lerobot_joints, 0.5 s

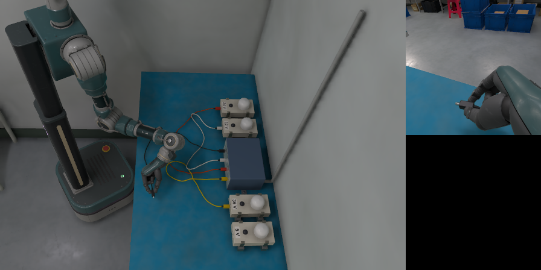R joints 4 -1 58 101 -59 -108 145, 109 -533 821, -26 -61 -75, -91 41 -2, 0, tips 15 38 124, 16 58 125, 6 44 67, -10 40 59, -21 40 54. Torso joints 749. Base. Camera -192 -1138 2224, 37 43 -82, 83 -55 9
{"j1.pos": 4.4, "j2.pos": -1.3, "j3.pos": 58.4, "j4.pos": 101.3, "j5.pos": -58.7, "j6.pos": -108.0, "j7.pos": 144.5, "grip.pos": 0, "thumb_x.pos": 15.0, "thumb_y.pos": 37.7, "thumb_z.pos": 124.0, "index_x.pos": 15.8, "index_y.pos": 58.3, "index_z.pos": 125.3, "middle_x.pos": 6.4, "middle_y.pos": 44.4, "middle_z.pos": 67.2, "ring_x.pos": -9.6, "ring_y.pos": 40.0, "ring_z.pos": 59.0, "little_x.pos": -21.1, "little_y.pos": 39.5, "little_z.pos": 53.6, "t1.pos": 748.8, "forward.pos": 0.0, "left.pos": 0.0, "turn_left.pos": 0.0}

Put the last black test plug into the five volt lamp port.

{"j1.pos": -0.2, "j2.pos": 6.1, "j3.pos": 56.1, "j4.pos": 99.1, "j5.pos": -49.2, "j6.pos": -94.1, "j7.pos": 133.1, "grip.pos": 0, "thumb_x.pos": 19.2, "thumb_y.pos": 69.4, "thumb_z.pos": 107.8, "index_x.pos": 22.7, "index_y.pos": 26.4, "index_z.pos": 108.4, "middle_x.pos": 6.4, "middle_y.pos": 45.5, "middle_z.pos": 62.9, "ring_x.pos": -10.5, "ring_y.pos": 41.9, "ring_z.pos": 56.0, "little_x.pos": -21.2, "little_y.pos": 40.8, "little_z.pos": 51.0, "t1.pos": 749.1, "forward.pos": 0.0, "left.pos": 0.0, "turn_left.pos": 0.0}
